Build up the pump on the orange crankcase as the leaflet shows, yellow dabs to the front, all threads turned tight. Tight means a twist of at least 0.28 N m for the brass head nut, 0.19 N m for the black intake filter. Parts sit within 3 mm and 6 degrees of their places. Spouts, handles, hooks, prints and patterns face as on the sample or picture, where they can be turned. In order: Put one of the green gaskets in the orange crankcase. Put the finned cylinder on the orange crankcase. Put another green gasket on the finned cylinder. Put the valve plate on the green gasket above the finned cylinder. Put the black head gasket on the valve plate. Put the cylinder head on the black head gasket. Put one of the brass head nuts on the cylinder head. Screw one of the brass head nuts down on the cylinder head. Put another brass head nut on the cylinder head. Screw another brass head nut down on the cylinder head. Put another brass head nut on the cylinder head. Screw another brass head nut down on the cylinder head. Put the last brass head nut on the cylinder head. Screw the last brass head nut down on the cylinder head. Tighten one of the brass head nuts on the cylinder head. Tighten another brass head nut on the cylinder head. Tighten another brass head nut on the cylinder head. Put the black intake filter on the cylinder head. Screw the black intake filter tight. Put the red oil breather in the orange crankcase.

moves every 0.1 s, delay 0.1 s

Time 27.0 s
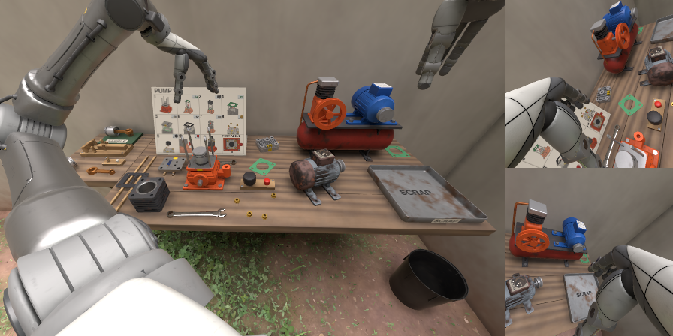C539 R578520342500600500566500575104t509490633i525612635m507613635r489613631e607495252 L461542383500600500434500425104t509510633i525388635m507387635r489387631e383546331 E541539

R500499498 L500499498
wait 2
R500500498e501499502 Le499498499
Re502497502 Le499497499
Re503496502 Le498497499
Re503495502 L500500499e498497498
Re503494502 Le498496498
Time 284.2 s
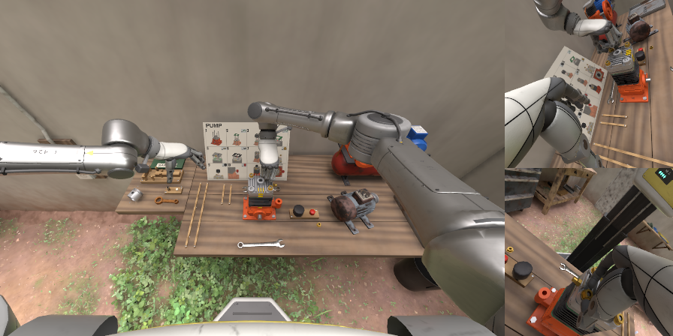C549 R516641363496600496503496400011t517532622i518571624m507547580r489544571e572568331 L441625353500600500421500439104t509510633i525389635m507387636r489387632e357541286 E500549

R500499499500498500500t501505500i501494500
R501499499500502500500t501505500i501494499e496497501
R501499498500509499500t501505500i501494499
R502499499500526499500t501505500i500499499
R502499499499542499500t500502499i500497499
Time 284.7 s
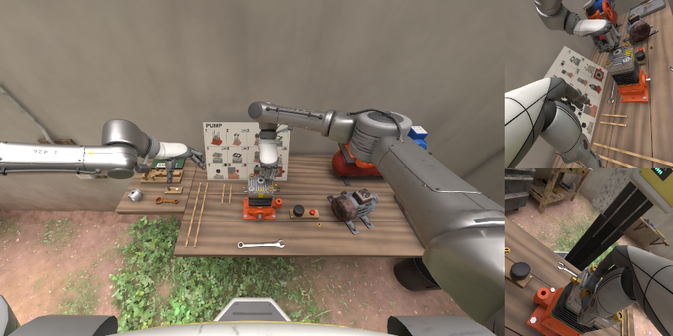C549 R516641363496600496495496400003t517536623i519565624m507547580r489544571e572567331 L441625353500600500421500439104t509510633i525389635m507387636r489387632e357541286 E500549

R503499500498550499500t501508497i501492496m500500498r500500498e541503490
R503499499497552499500t501513495i502486494m500500496r500500497
R502499499498553499500t502515494i503485492r500500497
R502499499498553499500t502515494m500500497r500500497e548496481
R502500499498553499500t502516494m500500497r500500497
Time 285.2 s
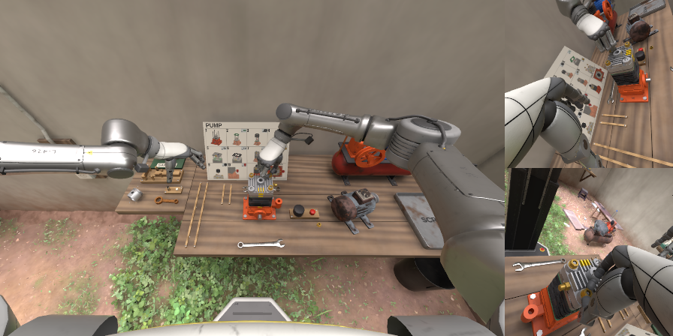C549 R516640363497600497420496440002t517537623i519564624m507547577r489544568e593568325 L441625353500600500421500439104t509510633i525389635m507387636r489387632e357541286 E500549

R503500499498552499500t501516494i502485493m500500497r500500497e538485483
R503500498499547499500t502516494m500500497r500501497
R503500498499542500500t501515494m500500497r500501497
R502500498499539500500t502515494m500500497r500501497e518501488
R501500497499538500500t502515494m500500497r500501497e518524483
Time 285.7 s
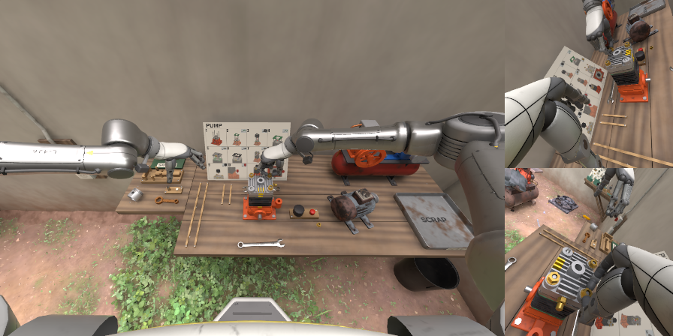C549 R517641364497600496402498519002t517538623i518565624m507547572r489545563e611560318 L441625353500600500421500439104t509510633i525389635m507387636r489387632e357541287 E500549

R501500497499540499500t502515494m500501497
R501500497498545499500t502516493r500501499
R501500497499550499500t502515493m500501498r500501499
R501500497499553499500t502515493m500501499
R500500497499553498500t501515493
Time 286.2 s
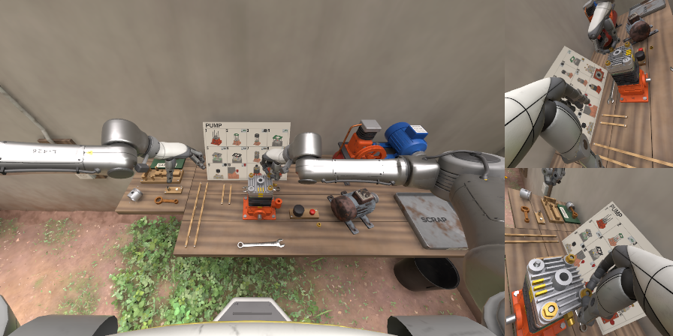C549 R517641363496600496443501582003t517537623i518564624m507548568r489546560e615577309 L441625353500600500421500439104t509510633i525389635m507387636r489387632e357541286 E500549

R500500497498553498500t501515494
R500500497499547498500t501515494
R500500498499528499500t501515494
R500500498500510499500t501515494
Rt501515494
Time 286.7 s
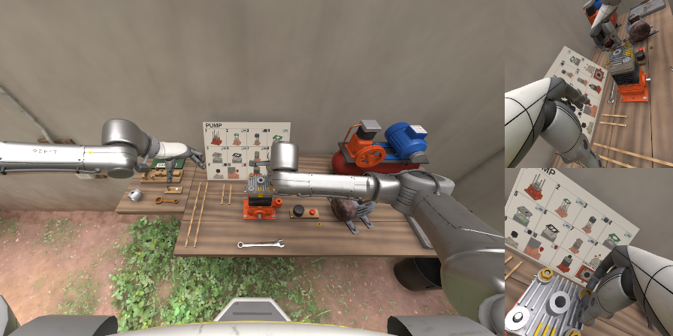C549 R517641363495600496510504599002t518538622i519564624m507549568r489546560e602594310 L441625353500600500421500439104t509510633i525389635m507387636r489387632e357541287 E500549

Rt501515494
Rt501514494
Rt501514494 Li498499500m499511500r500504500
Rt501514494 Li496499499m498534491r499525498
Rt501514494 Li493499499m499556468r499561477
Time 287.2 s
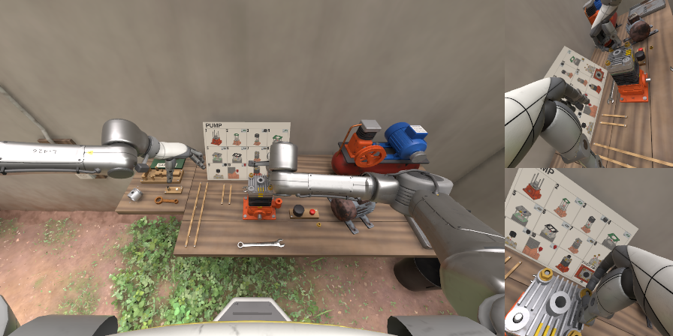C549 R517641363496600497511504599002t518538622i518564624m507549568r489546560e601595310 L441625353500600500421500439102t509510633i524388635m506394636r489390632e357541287 E500549

Rt501514495 Li494499499m501551453r500562450
Rt501514495 Lm502528460r502538445
Rt501514495 Lr502509464
Rt501514494i503485492 Lm500502492
Rt501514494 Lm500501494r500500496
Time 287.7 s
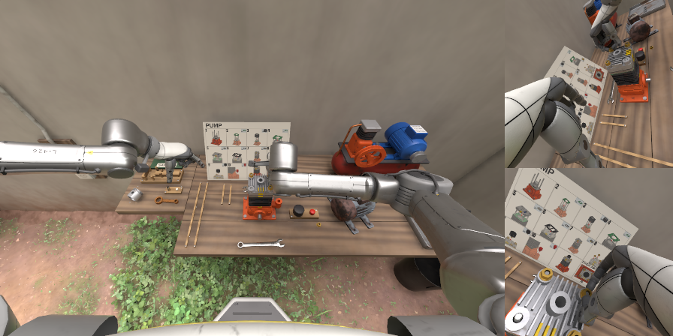C549 R517641363496600497511504599002t518538622i518564624m507549568r489546560e601595310 L441625353500600500421500439074t509510633i517388634m507453585r489457573e357541287 E500549

Rt501514494 Lm500500496
Rt501514495
Rt501514495
Rt501514495
Rt501514495
Rt501514494
Rt501514494
Rt501514494
Rt501514495
Rt500514495
Rt500514495
Rt500514495
Rt500514495
Rt500514494
Rt500514494
Rt500514494
Rt500514495
Rt500514495
Rt500514495
Rt500514495
Rt500509497i502490495 L504500498t501496501i500507502
Rt500502499i500497499 L515501497t501492501i499511502
Rt500499500i500501500 L527502495500501500500t502490501i500513501
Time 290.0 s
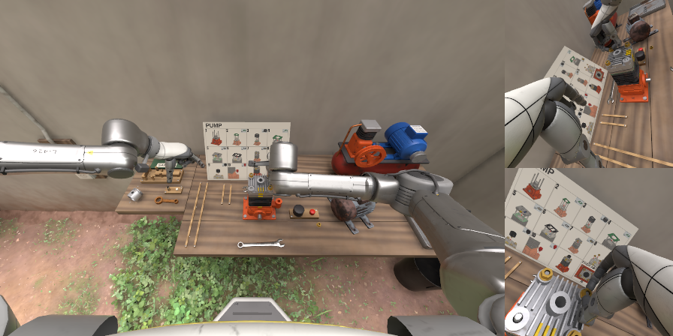C549 R517641363496600497510504599002t518538622i519564624m507549568r489546560e601595310 L441625353500600500421500439072t509509633i517389634m506453580r489457571e357541287 E500549

L538504494500502500500t502490500i500511500
R501497499t500499500i500501500 L545505493500502500500t502491500i500509497
R503487499500499500500t500499500i500501500 L551505492t502491497i500509494
R509479498500495500500t499496500i499504500e512483503 L555506492500502500500t502491494i500509491
R524476496500488499500t499494500i499506500m500499505r500498504 L556505492501502500500t502490491i500509491
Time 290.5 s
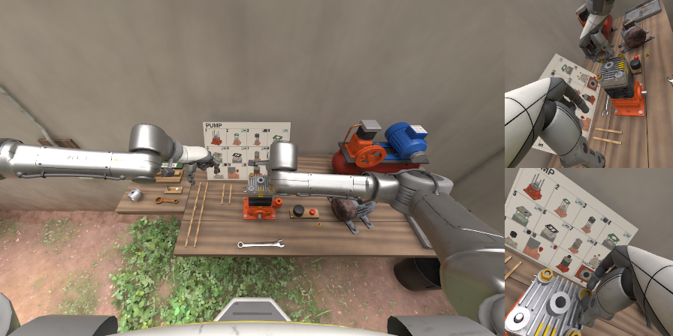C549 R517639363496600497510504599005t517536622i518566624m507549568r489546560e602594310 L460627350500600499420499440046t511493634i516409633m506453580r489457571e364551297 E500549

R540478495501483499500m500498508r500497507 L556506491501502500500t502490491i500509494
R553482494501479500500m500498508r500498508 L557506491501502500500t502490494i501510497
R557486493500478500500m500500506r500499506 L557506491500502500500t502491497i501509499e541521531
R559489493500477500500t500499500m500500505r500500504 L556506491500502500500
R558490493501477500500r500500503e548456458 L554506492
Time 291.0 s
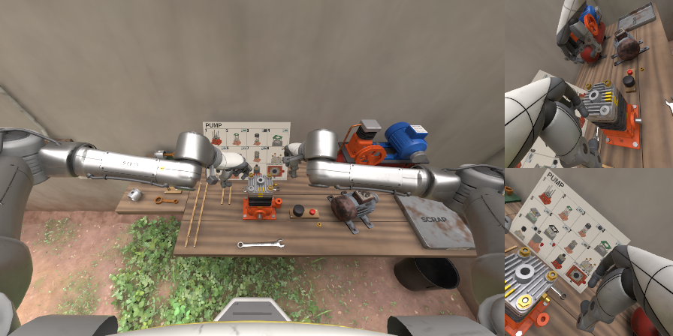C549 R537629361498600497481503598013t516530622i517572624m507547577r489543568e624579300 L488631347499600500418499443023t515477623i517424624m506453580r489457571e382565314 E500549

R558491493501477500500e541454458 L554506491501502499500t501497500
R558492493501477499500e533451461 L554505492501502499500t499506501i500501500
R558493493501477500500 L553506491500502499500t500500499i501505499m500500498r500500499
R557492493501478500500 L553506492500502499500t501497499i500501500m501500500r501500500
R553492494501480500500 L553506492t501496499i500501500m500500501r501500500
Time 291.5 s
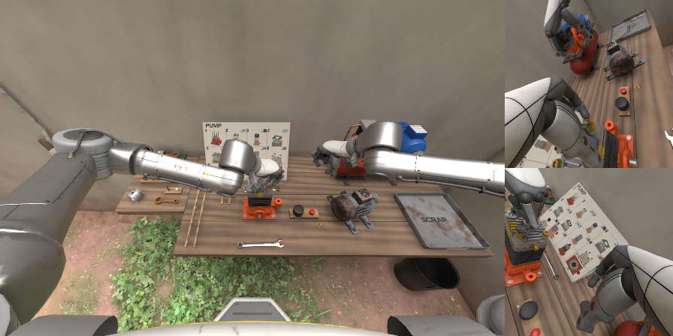C549 R566626357501600498443502582013t516530622i517572624m507547580r489543571e644556279 L516634343499600500416499446020t515477623i518428623m507453580r489457571e406574325 E500549

R547493495501482500500 L553506492501502500500t500494499i500503499m500500499r500500499e553510510
R536494496500486500500 L553508492t500498500i499499500m499500500r499500500e554509507
R523495497500490500500 L552512492501502499500i500498500e552512502
R510497498 L550517492500502499500m500500501r500500501e550516497
L547523492500502499500e549517494
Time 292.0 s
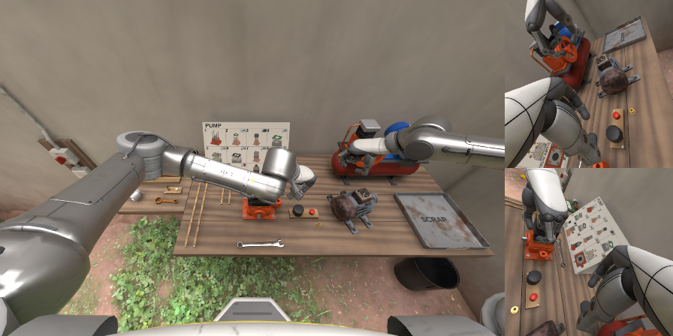C549 R587623356500600500422500563013t516530622i517572624m507547580r489543571e647541269 L544639339499600500414499449014t516471622i518428623m506453580r489457571e433580329 E500549

L543529493501502499500
R498499498 L538536494501502499500
L532542495
L525547496501501499500
L518551497501502499500e526526479
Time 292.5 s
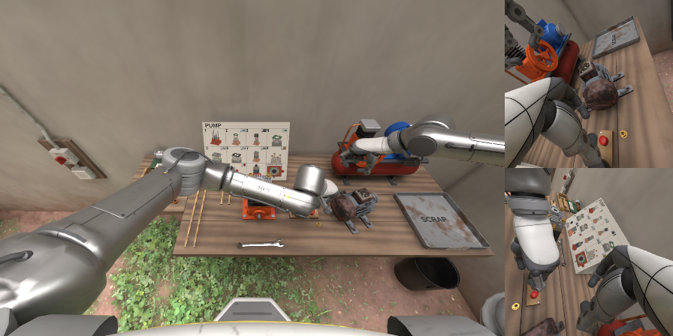C549 R588622355500600500422500562013t516530622i517572624m507547580r489543571e647541269 L566655336499600499412499452015t516471622i518427623m507453580r489457571e455590324 E500549

L511552498501502499500
L505550499501502499500
L501545499
L499534499500501499500
L497522499
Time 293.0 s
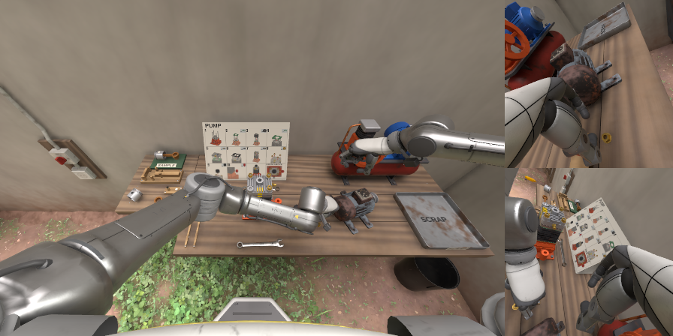C549 R588623355500600500422500562013t516530622i517572624m507547580r489543571e647541269 L572680335499600500411499455015t516471622i518427623m507453580r489457571e466603313 E500549

L497510500
hold
hold
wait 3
R498499499 L498499499
hold
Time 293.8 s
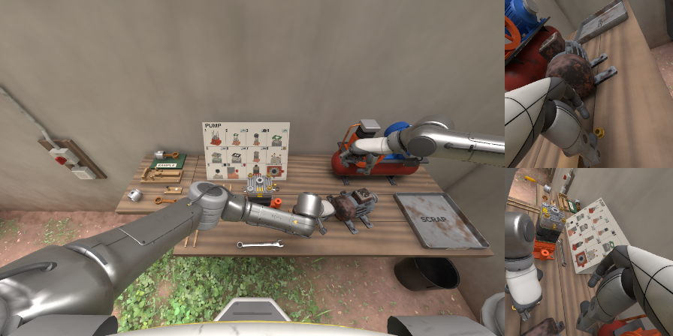C549 R588623355500600500422500562013t516530622i517572624m507547580r489543571e647541269 L572687335500600500411500455015t516471622i518427623m507453580r489457571e466607310 E500549

hold
L498498499
hold
L499500499
L499505499500497500500
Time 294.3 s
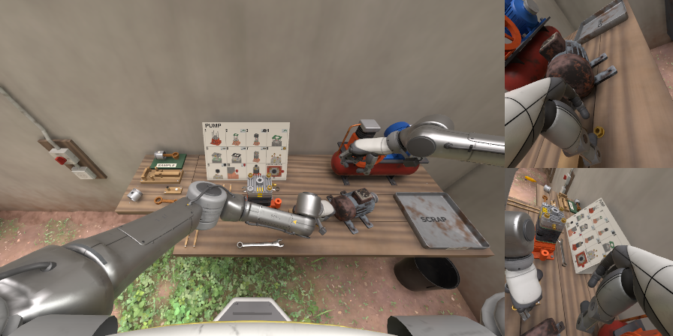C549 R588623355500600500422500562013t516530622i517572624m507547580r489543571e647541269 L572686335500600500411500455015t516471622i518427623m507453580r489457571e466607310 E500549

L499510499500494500500
L499512499501493500500
L499512499501495500500
L499511499
L499508499500499500500
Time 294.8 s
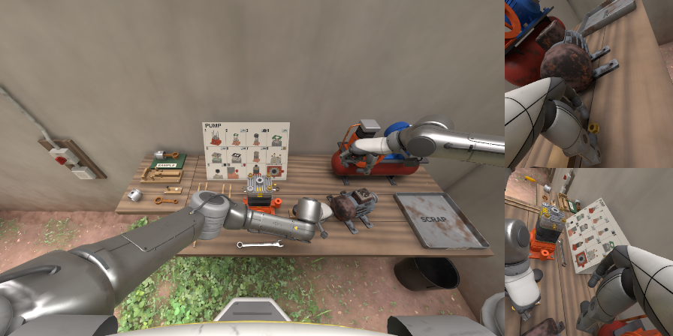C549 R588623355500600500422500562013t516530622i517572624m507547580r489543571e647541269 L571692336500600500415500448015t516471622i518427623m507453580r489457571e468611306 E500549

R498499499 L499504499
hold
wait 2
Lt501497501i500503501
Lt501496501i500504501
Lt501496500i500504500
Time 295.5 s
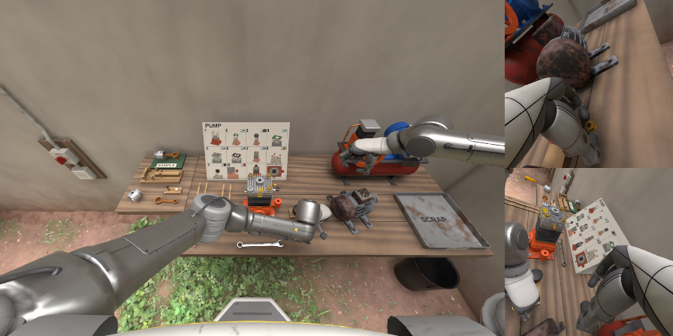C549 R587623355500600500422500562013t516530622i517572624m507547580r489543571e647541269 L572694336500600500415500447014t516471622i518428623m507453580r489457571e469612304 E500549

Lt501495500i501505500
Lt501495500i501505500
Lt501495500
Lt501495500i500505500
Lt500499500i500501500
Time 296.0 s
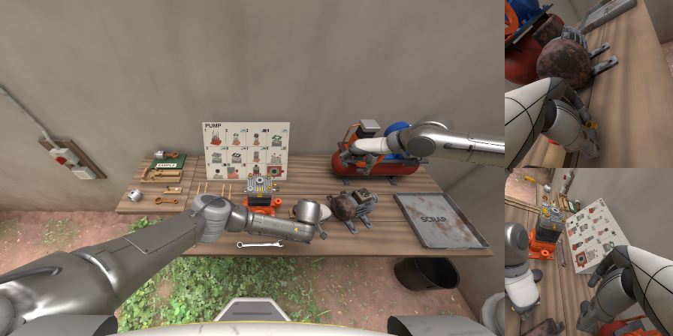C549 R588623355500600500422500562013t516530622i517572624m507547580r489543571e647541269 L572694336500600500415500447004t517463623i519434624m507453580r489457571e469612304 E500549

Lt500497498i500504498m500500499r500500499
Lt501494497i501506497m500500497r500500497
Lt501492497i501507497m500500496
Lt500492497r500500497
L499496499t500492497m500500497r500500497e502496503
L499492499t500492497m500500497r500500497e500494505
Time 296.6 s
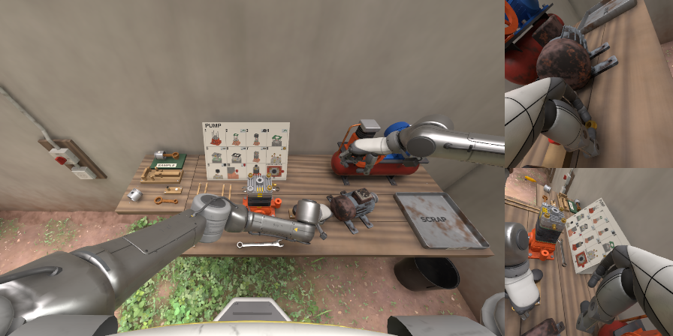C549 R587623355500600500422500562013t516530622i517572624m507547580r489543571e647541269 L571694335500600500415500447003t517463622i519435623m507453576r489457568e469612304 E500549

L499485499500498500500t500492498m500500497r500500497e498493507
L499479499500496500500t500492498i501507497m500500497r500499497e498490510
L499469499500493500500e497483516
L498459499500490500500t500492497m500500497r500499497e497477520
L497451499500487500500e497470523
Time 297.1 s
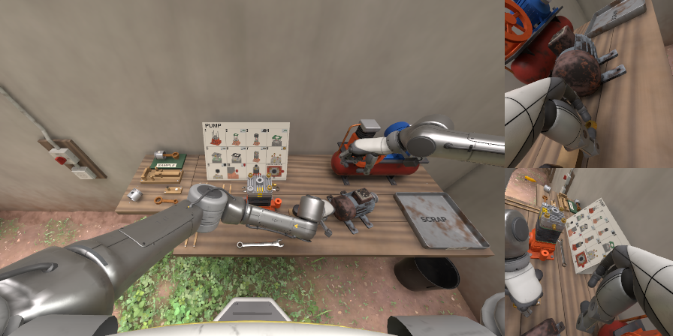C549 R587623355500600500422500562013t516530622i517572624m507547580r489543571e647541269 L571683335500600500419500441002t517462623i518435623m507453571r489456563e466608309 E500549

L494448500500486500500t500492497m500499497r500499498e496472521
L490446501500486500500t500492497e493477518
L484447502500486501500t500492497r500498499e490481515
L477450502500486501500t500492497m500499499e486483514
L471453503500485501500t500492497e482485513
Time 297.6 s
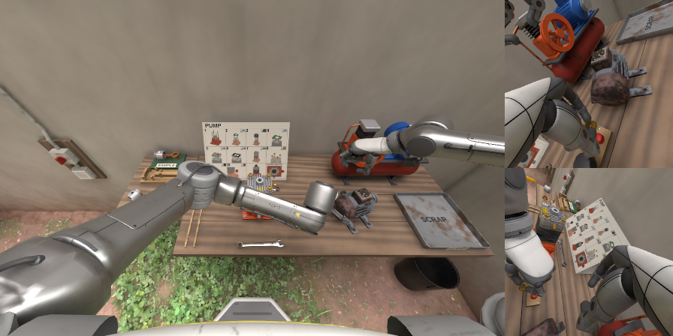C549 R587623355500600500422500562013t516530622i517572624m507547580r489543571e647541269 L566658336500600500436500423003t518462622i518435623m507452568r489454561e461596319 E500549

L464459505500485500500t500492497e477488511
L459464506500486501500t500492497e473490510
L454471507500486501500t500492497e470493508
L451476507500485501500t500492497e467495506
L448482508500485501500t500492497e465497503
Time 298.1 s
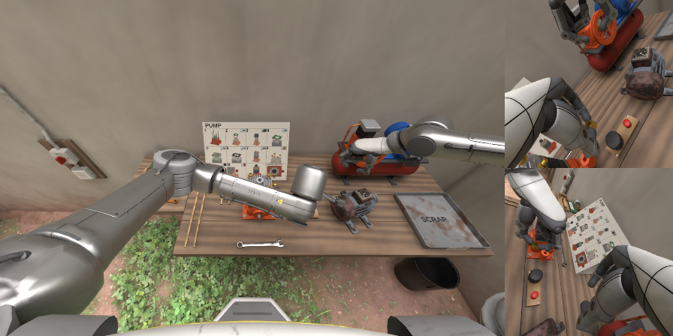C549 R588623355500600500422500562013t516530622i517572624m507547580r489543571e647541269 L547639339501600501457501410003t518462622i518435623m507451567r489453560e448590325 E500549

L447487508499486501500t500492497e463499500
L446491507499486501500t500492497e462501498
L445492508500485501500t500492497e462501496
L445494508500485501500t500492497e462501495
L445494508500486501500t500492497e462500493
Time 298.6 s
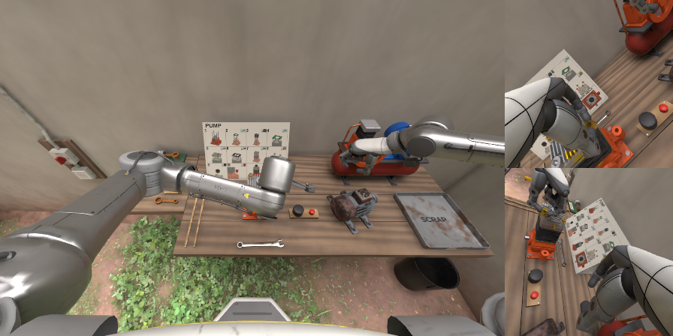C549 R588623355500600500422500562013t516530622i517572624m507547580r489543571e648541269 L521633344501600500482501402003t518462622i518435623m507451567r489453560e429591324 E500549

L447497507500486501500t500492497e463501491
L451500507500487501500t500492497e467501490
L463505505499490501500t500492497e476502491
L477509503499493501500t499493497
L489508501t499493497
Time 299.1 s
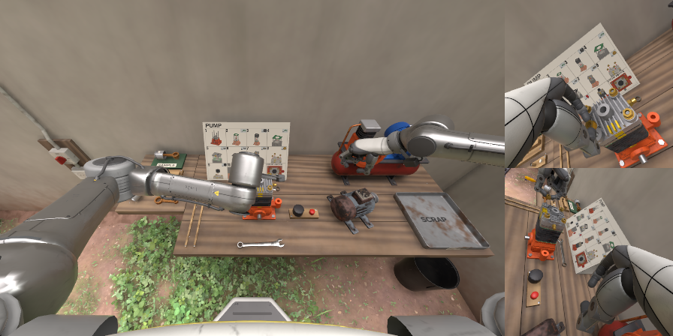C549 R588623355500600500422500562013t516530622i517572624m507547580r489543571e648541269 L499633348500600500502500400003t518462622i518435623m507451567r489453560e411591320 E500549

Lt499492497
Lt499492498
Lt499492498
Lt499492497i501508497
L499502499t500486494i503513493m500500501r500500501
